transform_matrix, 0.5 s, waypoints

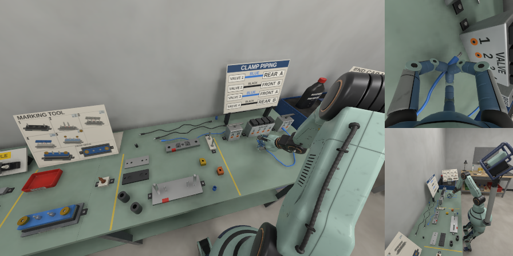R 423 -350 37, 62 -2 -79, 37 -87 32, 2, tips 0 -10 133, 4 3 129, -9 7 133. Base. Head -15 45. Camera 49 189 673, 68 -18 -71, -26 -97 0
matrix: 0.691 0.373 0.619 0.423 0.492 -0.870 -0.025 -0.350 0.529 0.322 -0.785 0.037; gripper: 0.002; thumb: 0.000 -0.010 0.133; index: 0.004 0.003 0.129; middle: -0.009 0.007 0.133
base: 0.000 0.000 0.000
head: -0.260 0.785

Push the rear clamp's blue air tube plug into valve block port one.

matrix: 0.711 0.355 0.607 0.435 0.477 -0.878 -0.046 -0.349 0.516 0.322 -0.794 0.039; gripper: 0.000; thumb: 0.000 -0.003 0.128; index: 0.001 0.001 0.128; middle: -0.001 0.001 0.127
